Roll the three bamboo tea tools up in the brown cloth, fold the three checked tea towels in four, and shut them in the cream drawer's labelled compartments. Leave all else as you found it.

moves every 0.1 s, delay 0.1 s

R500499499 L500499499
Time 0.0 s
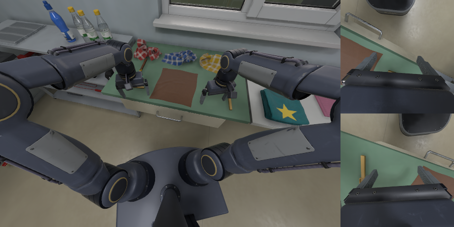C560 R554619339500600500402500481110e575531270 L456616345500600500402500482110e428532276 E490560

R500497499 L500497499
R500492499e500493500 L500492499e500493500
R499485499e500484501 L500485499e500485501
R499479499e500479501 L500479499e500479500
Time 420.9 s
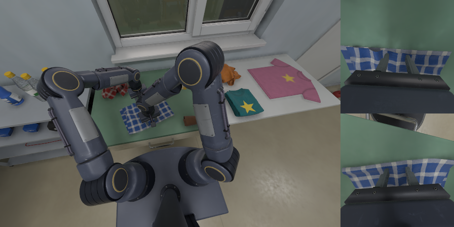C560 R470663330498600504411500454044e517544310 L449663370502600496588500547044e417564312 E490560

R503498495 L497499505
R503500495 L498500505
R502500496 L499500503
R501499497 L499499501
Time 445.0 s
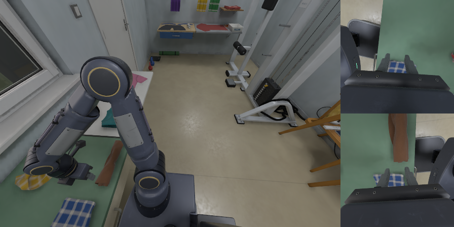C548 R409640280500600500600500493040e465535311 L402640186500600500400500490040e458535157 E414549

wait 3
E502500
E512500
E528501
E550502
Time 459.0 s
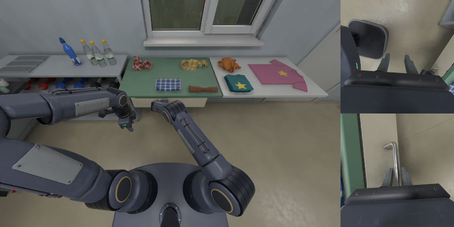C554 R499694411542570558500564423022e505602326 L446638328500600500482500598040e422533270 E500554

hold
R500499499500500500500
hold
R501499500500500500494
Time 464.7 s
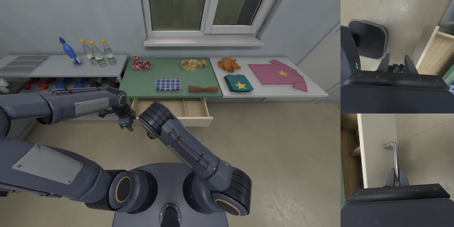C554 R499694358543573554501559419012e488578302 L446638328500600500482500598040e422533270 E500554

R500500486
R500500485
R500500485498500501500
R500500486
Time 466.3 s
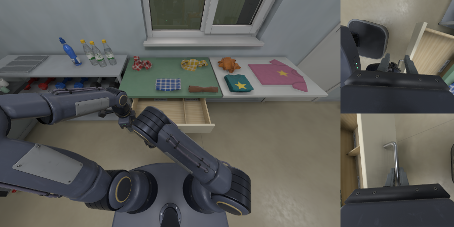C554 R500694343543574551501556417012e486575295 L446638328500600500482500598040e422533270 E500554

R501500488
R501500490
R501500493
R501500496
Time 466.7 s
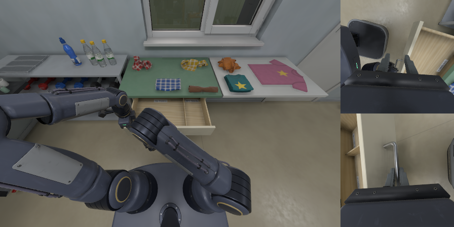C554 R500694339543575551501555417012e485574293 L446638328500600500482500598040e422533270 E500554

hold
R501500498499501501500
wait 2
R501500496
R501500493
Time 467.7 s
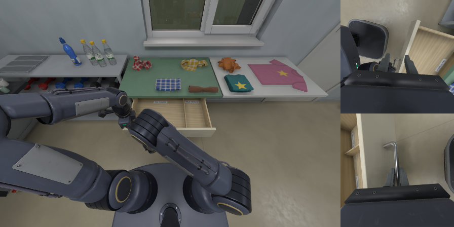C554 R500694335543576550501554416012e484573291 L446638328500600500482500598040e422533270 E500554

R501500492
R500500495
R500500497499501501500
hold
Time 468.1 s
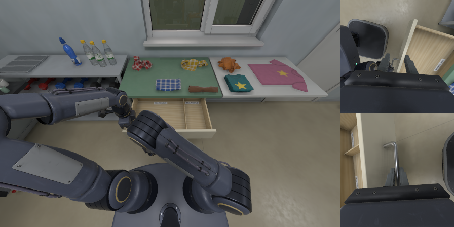C554 R500694332543576549501554416012e484573290 L446638328500600500482500598040e422533270 E500554

hold
R500500499499501501504
hold
R500500499499501501510
R500500499500501501504
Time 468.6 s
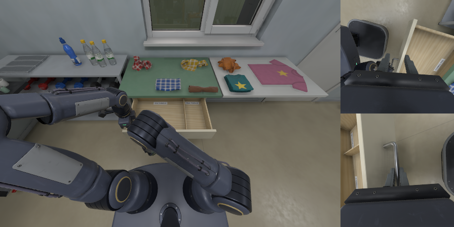C554 R500694332543576549501553415012e484573290 L446638328500600500482500598040e422533270 E500554

R501499501
hold
R501499500500500500507
hold
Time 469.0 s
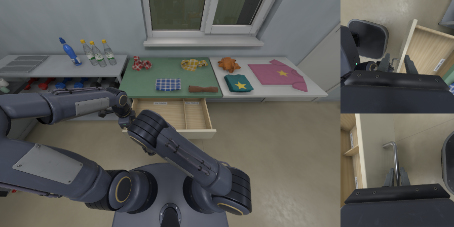C554 R500694332543577548500553415016e484573291 L446638328500600500482500598040e422533270 E500554

hold
hold
hold
hold
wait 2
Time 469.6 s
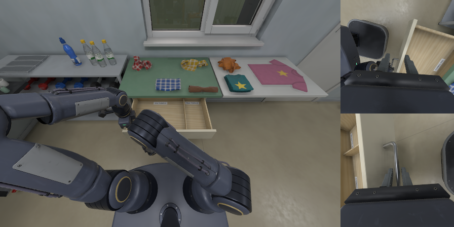C554 R500694332543576548500553415023e484573291 L446638328500600500482500598040e422533270 E500554

R501500499500500501505
hold
R500499500500500500500
R500499500
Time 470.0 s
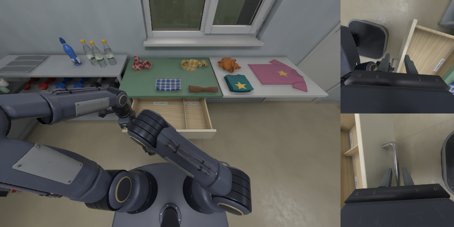C554 R500694332542577548500553415028e484573290 L446638328500600500482500598040e422533270 E500554

hold
hold
R500499498
R499497497
R497495495
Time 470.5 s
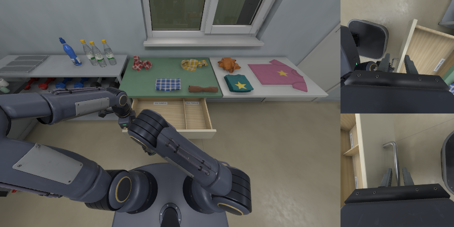C554 R500694332542577548500553415028e484572291 L446638328500600500482500598040e422533270 E500554

R495493493
R493490491
R493488490
R494487492
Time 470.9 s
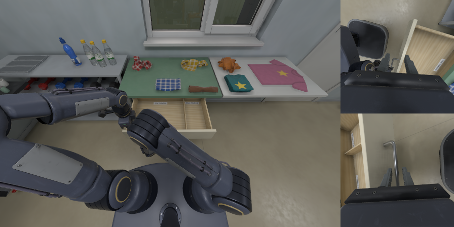C554 R497691329542577548500553415028e485570289 L446638328500600500482500598040e422533270 E500554

R496486494
R498485496499500500504
R502483498498499501500
R505481500497499502509
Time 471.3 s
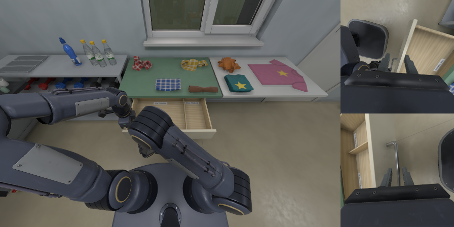C554 R495684327542577548500552415028e488565287 L446638328500600500482500598040e422533270 E500554

R508479500495498504500
R510477500493498505506
R513475501492498505500
R514475501491497505506
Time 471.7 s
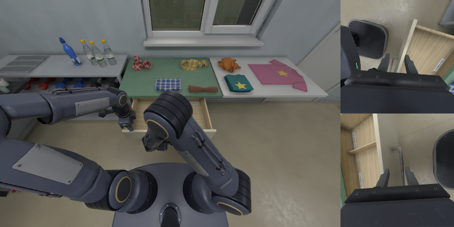C554 R499675327536583542500545411043e499554290 L446638328500600500482500598040e422533270 E500554

R516474502491497506500
R517476502492498506503
R517479503492499505500
R519480505493499505500
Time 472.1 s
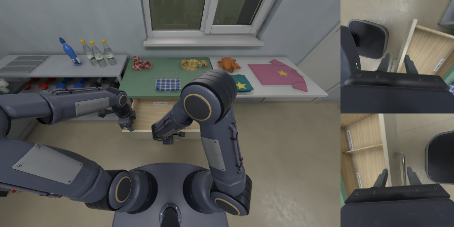C554 R505664328527591532500533406052e520543294 L446638328500600500482500598040e422533270 E500554

R524481510493499505500
R529480515493499506507
R533480521493499506500
R537480524492499506500
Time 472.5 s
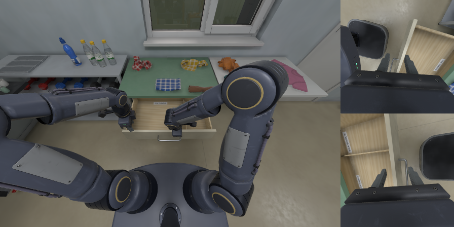C554 R516656334519596522499522403059e541537296 L446638328500600500482500598040e422533270 E500554

R539481526492499506500
R540481529493499506506
R538483529494498506500
R538484529494499506500
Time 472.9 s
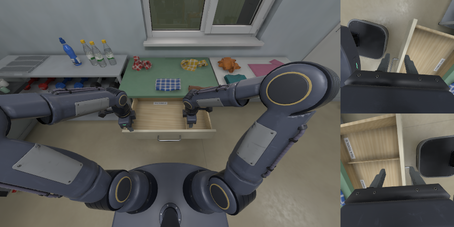C554 R532648346509599511499511401065e562537294 L446638328500600500482500598040e422533270 E500554

R535486526494499505500
R531488523495499504507
R525490519496499503500
R520492515497500502500
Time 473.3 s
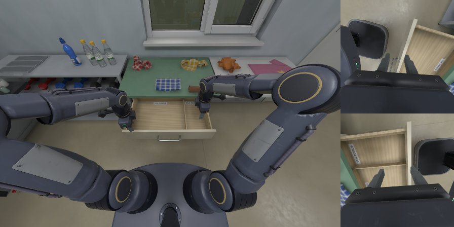C554 R547642357502600502500503400072e572540296 L446638328500600500482500598040e422533270 E500554

R512495509498500501500
R505497504
hold
hold
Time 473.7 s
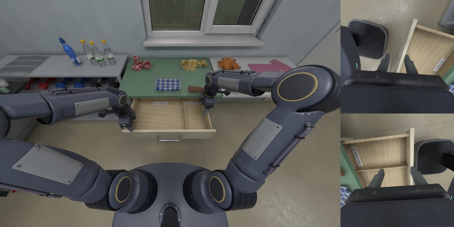C554 R551640361500600500500500400072e574542297 L446638328500600500482500598040e421533270 E500554

hold
hold
hold
R499500499
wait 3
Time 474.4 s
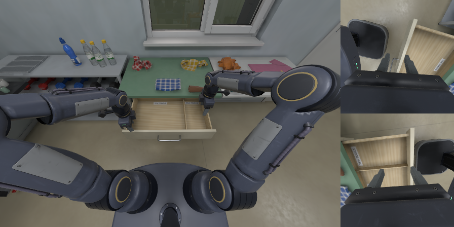C554 R551641361500600500500500400072e574542298 L446638328500600500482500598040e422533270 E500554

B504500500
B515500500
B531499499
B544499499
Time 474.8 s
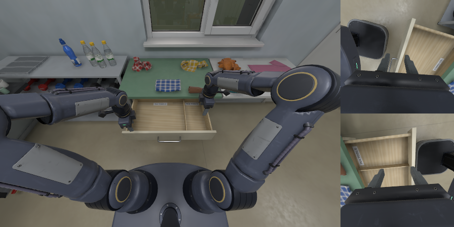C554 R551640362500600500500500400072e574542297 L446638329500600500482500598040e422533270 E500554

B553499499
B555499499
B552499499
B543499499
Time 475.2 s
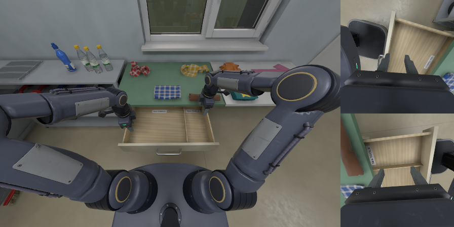C554 R551641361500600500500500400072e574542295 L446638328500600500482500598040e422533267 E500554

B531499500
B515500500
hold
hold
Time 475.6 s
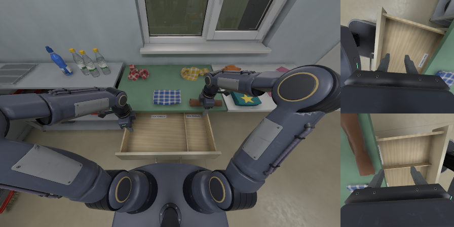C554 R551641360500600499500499400072e574542296 L446638327500600500482500598040e421533268 E500554

hold
hold
hold
hold
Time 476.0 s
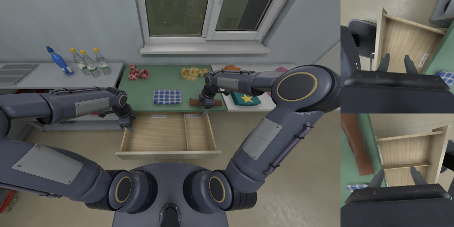C554 R551641361500600500500500400072e574542297 L446638328500600500482500598040e422533270 E500554

hold
E500503
E500514
E500524
E500524
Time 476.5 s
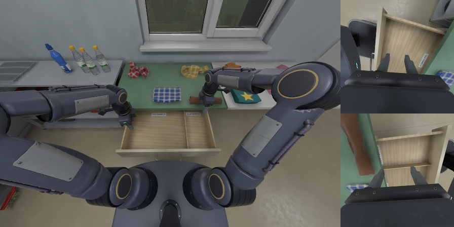C556 R551640361500600500500500400072e574541298 L446638329500600500482500598040e422533270 E500556

hold
hold
hold
hold
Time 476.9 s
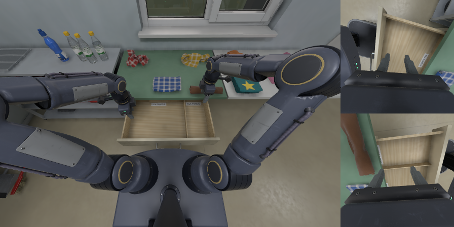C560 R551639363500600500500500400072e574540299 L446636330500600500482500598040e421532271 E500560

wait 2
R501500500
R503501506
R506502512
R509503518
R512504523
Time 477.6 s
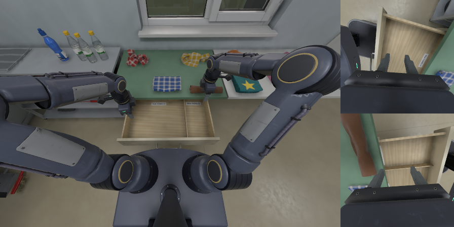C560 R552640367500600500500500400072e574542301 L446636330500600500482500598040e422532271 E500560

R514506528
R515507530
R515507531
R516506531
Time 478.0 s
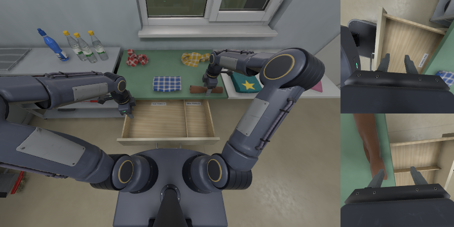C560 R558643379500600499500499400072e574548310 L446636330500600500482500598040e421532271 E500560

R514505530
R514506528
R511505523501499500500
R509503518
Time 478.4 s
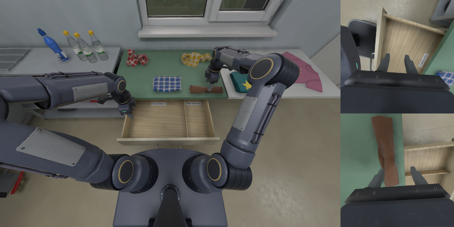C560 R564646392500600499500499400072e574557319 L446636330500600500482500598040e421532271 E500560

R506502512
R503501506
hold
hold
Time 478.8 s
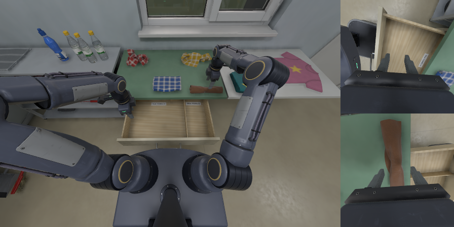C560 R567647397500600500501500400072e574562323 L446636330500600500482500598040e421532271 E500560

hold
R500503500
R501508500
R502513500
R502516500500500500504
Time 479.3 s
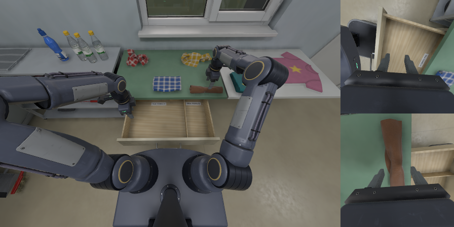C560 R567648397500600500501500400072e574563323 L446636330500600500482500598040e421532271 E500560

R501518501
R501518500
R501516500
R501514500
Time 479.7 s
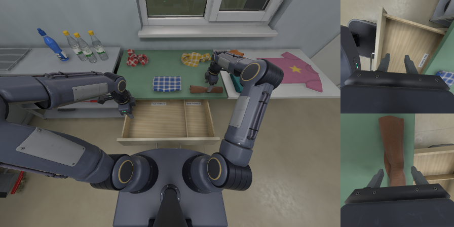C560 R567656398500600500501500400076e574566326 L446636330500600500482500598040e421532271 E500560

R501513499
R500511499
R500509499
R500509499
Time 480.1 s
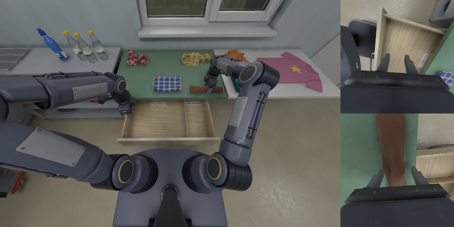C560 R568662398500600500501500400076e575569327 L446636330500600500482500598040e421532271 E500560

R500508499
R500506499
R500503499
hold
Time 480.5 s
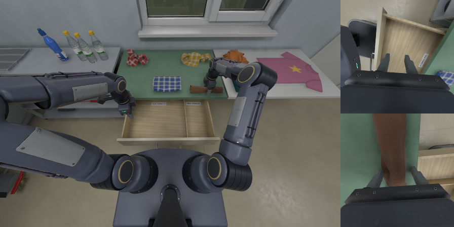C560 R568666398500600500501500400076e575571328 L446636330500600500482500598040e421532271 E500560

hold
R500500500500500500496
hold
R500500499
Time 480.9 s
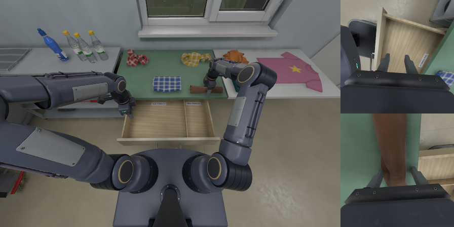C560 R568666398500600500501500400075e575571328 L446636330500600500482500598040e421532271 E500560

hold
hold
R500500499500500500496
hold
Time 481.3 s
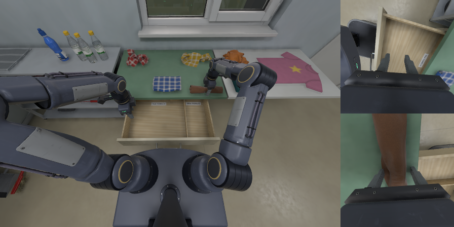C560 R568666398500600500501500400068e575571328 L446636330500600500482500598040e421532271 E500560

R500500499499500500496
hold
hold
hold
R500500498500500500496
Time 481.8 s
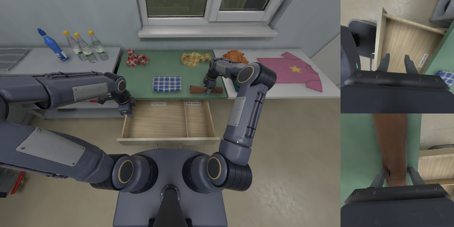C560 R568666398500600500501500400064e575571329 L446636330500600500482500598040e421532271 E500560

hold
R500500499500500500496
R500500499
R500500499500500500496
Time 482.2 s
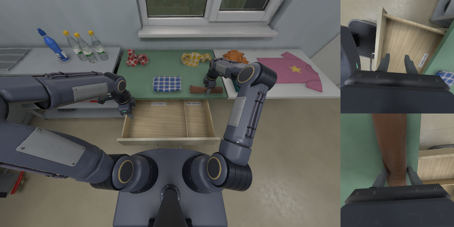C560 R568666398500600500501500400056e575571328 L446636330500600500482500598040e421532271 E500560

hold
R500500499500500500497
hold
hold
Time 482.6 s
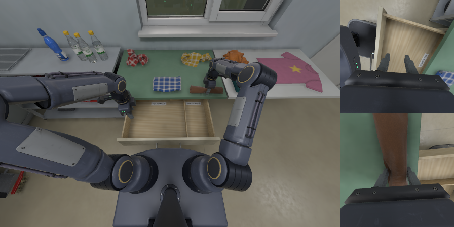C560 R568666398500600500501500400049e575571328 L446636330500600500482500598040e421532271 E500560

hold
R500500499499500500496
hold
R500500499500500500496
hold
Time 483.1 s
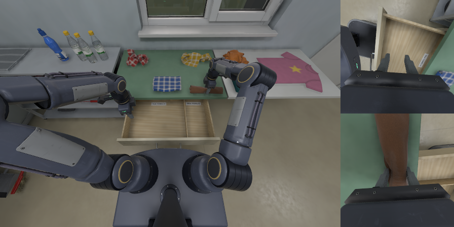C560 R568666398500600500501500400045e575571329 L446636330500600500482500598040e421532271 E500560

R500500498500500500496
hold
R500500499
hold
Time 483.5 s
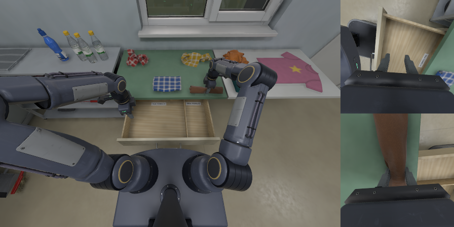C560 R568666398500600500501500400037e575571328 L446636330500600500482500598040e421532271 E500560

R500500499500500500496
hold
R500500499500500500496
hold
